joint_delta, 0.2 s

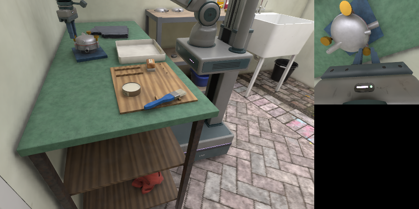R joints 11 60 12 44 -11 77 -167, 752 -80 938, 0 -1 -100, 25 97 -1, 23. Torso joints 495. Base. Camera 579 916 1195, -22 -77 -60, -97 26 3

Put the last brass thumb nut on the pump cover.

R500502500505500493501477 B500500500
